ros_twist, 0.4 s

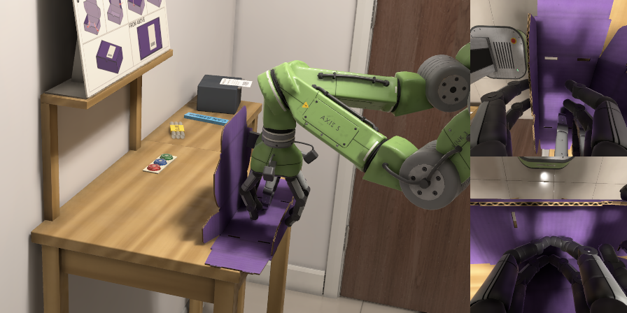R 486 -44 839, 17 9 -98, -3 100 9, 0, tips 19 -2 144, 18 8 145, -18 6 148, -18 -7 147. L 434 50 863, 0 -10 -99, 100 0 0, 50, tips 18 33 147, 18 -33 147, -18 -34 146, -18 33 147. Base. Camera 187 1383 1498, 22 -90 -36, -96 -26 6

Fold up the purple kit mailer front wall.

right_twist: {linear: {x: 0.001, y: 0.000, z: 0.000}, angular: {x: 0.00, y: 0.00, z: 0.00}}
right_gripper: {position: 0.000}
right_thumb: {thumb_x: 0.000, thumb_y: 0.042, thumb_z: -0.029}
right_index: {index_x: 0.000, index_y: -0.063, index_z: -0.042}
right_middle: {middle_x: 0.000, middle_y: -0.073, middle_z: -0.050}
right_ring: {ring_x: 0.000, ring_y: 0.070, ring_z: -0.047}
left_twist: {linear: {x: -0.005, y: 0.001, z: -0.055}, angular: {x: 0.09, y: 0.38, z: -0.03}}
left_gripper: {position: 0.049}
left_thumb: {thumb_x: 0.000, thumb_y: 0.000, thumb_z: 0.000}
left_index: {index_x: 0.000, index_y: 0.000, index_z: 0.000}
left_middle: {middle_x: 0.000, middle_y: 0.003, middle_z: -0.002}
left_ring: {ring_x: 0.000, ring_y: 0.000, ring_z: 0.000}
cmd_vel: {linear: {x: 0.000, y: 0.000}, angular: {z: 0.000}}
